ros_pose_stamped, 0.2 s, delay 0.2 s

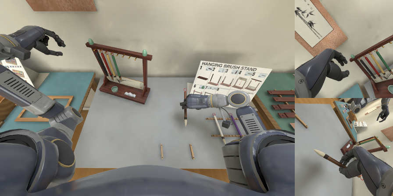R 371 -226 158, 36 11 -93, 1 99 13, 10, tips 15 33 124, 24 58 125, 6 58 125, -10 41 59, -21 40 54. L 510 379 432, 55 -9 -83, -82 14 -56, 22, tips 15 -28 125, 24 -65 125, 6 -65 126, -10 -40 66, -22 -39 60. Base. Head 0 57. Camera 102 0 674, 54 0 -84, 0 -100 0
right_pose: {position: {x: 0.3710, y: -0.2263, z: 0.1583}, orientation: {x: 0.019, y: 0.981, z: 0.062, w: 0.183}}
right_gripper: {position: 0.0100}
right_thumb: {thumb_x: 0.0152, thumb_y: 0.0332, thumb_z: 0.1240}
right_index: {index_x: 0.0236, index_y: 0.0579, index_z: 0.1253}
right_middle: {middle_x: 0.0062, middle_y: 0.0585, middle_z: 0.1253}
right_ring: {ring_x: -0.0096, ring_y: 0.0415, ring_z: 0.0593}
right_little: {little_x: -0.0215, little_y: 0.0402, little_z: 0.0536}
left_pose: {position: {x: 0.5101, y: 0.3789, z: 0.4317}, orientation: {x: -0.617, y: 0.731, z: -0.223, w: 0.187}}
left_gripper: {position: 0.0220}
left_thumb: {thumb_x: 0.0150, thumb_y: -0.0282, thumb_z: 0.1248}
left_index: {index_x: 0.0239, index_y: -0.0649, index_z: 0.1255}
left_middle: {middle_x: 0.0064, middle_y: -0.0655, middle_z: 0.1256}
left_ring: {ring_x: -0.0100, ring_y: -0.0400, ring_z: 0.0662}
left_little: {little_x: -0.0217, little_y: -0.0390, little_z: 0.0597}
base: {forward: 0.0000, left: 0.0000, turn_left: 0.000}
head: {pan: 0.001, tilt: 1.001}

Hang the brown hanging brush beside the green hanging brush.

right_pose: {position: {x: 0.4003, y: -0.1308, z: 0.1832}, orientation: {x: 0.027, y: 0.948, z: 0.041, w: 0.314}}
right_gripper: {position: 0.0000}
right_thumb: {thumb_x: 0.0159, thumb_y: 0.0386, thumb_z: 0.1225}
right_index: {index_x: 0.0232, index_y: 0.0549, index_z: 0.1243}
right_middle: {middle_x: 0.0059, middle_y: 0.0565, middle_z: 0.1241}
right_ring: {ring_x: -0.0097, ring_y: 0.0409, ring_z: 0.0601}
right_little: {little_x: -0.0212, little_y: 0.0402, little_z: 0.0535}
left_pose: {position: {x: 0.5101, y: 0.3790, z: 0.4319}, orientation: {x: -0.617, y: 0.731, z: -0.223, w: 0.187}}
left_gripper: {position: 0.0221}
left_thumb: {thumb_x: 0.0149, thumb_y: -0.0283, thumb_z: 0.1248}
left_index: {index_x: 0.0238, index_y: -0.0646, index_z: 0.1254}
left_middle: {middle_x: 0.0063, middle_y: -0.0655, middle_z: 0.1256}
left_ring: {ring_x: -0.0101, ring_y: -0.0400, ring_z: 0.0657}
left_little: {little_x: -0.0213, little_y: -0.0394, little_z: 0.0594}
base: {forward: 0.0000, left: -0.0002, turn_left: 0.000}
